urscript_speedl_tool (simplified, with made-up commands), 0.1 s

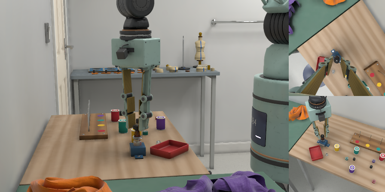R -24 287 1120, 0 100 0, -79 0 61, 35. Camera 389, 0 19 98, 100 1 0

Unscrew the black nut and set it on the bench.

speedl(in_tool([0.000, 0.000, 0.000, 0.00, 0.00, 0.00]), a=5)
rq_move(226)
